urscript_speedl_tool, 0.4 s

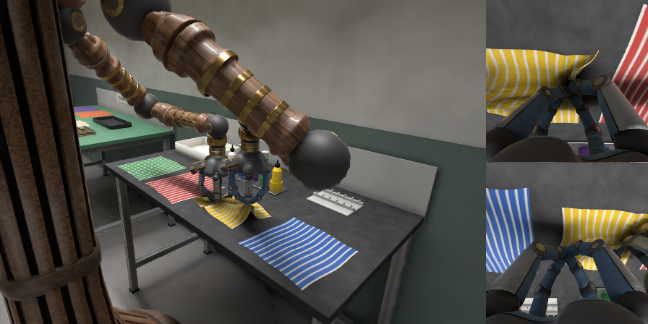R 28 454 906, 0 100 1, 2 -1 100, 0, tips 0 -10 175, 12 -1 171, -1 3 171, -14 0 173. L -85 511 1027, 0 100 0, -100 0 2, 23, tips 0 18 175, 1 -2 176, 0 -25 175, -21 0 175. Base. Camera 529, 1 33 94, 100 -2 0

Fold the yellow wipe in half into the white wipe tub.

speedl(in_tool([0.002, 0.001, -0.007, 0.00, 0.00, 0.00]), a=5) # right
rq_move(255) # right
set_thumb([0.000, 0.000, 0.000]) # right
set_index([0.000, 0.000, 0.000]) # right
set_middle([0.000, 0.000, 0.000]) # right
set_ring([0.000, 0.000, 0.000]) # right
speedl(in_tool([0.000, 0.000, -0.011, 0.00, 0.00, 0.00]), a=5) # left
rq_move(229) # left
set_thumb([0.000, 0.000, 0.000]) # left
set_index([-0.003, 0.000, 0.003]) # left
set_middle([-0.001, 0.004, 0.001]) # left
set_ring([0.000, 0.000, 0.000]) # left
set_base([0.000, 0.000, 0.000])
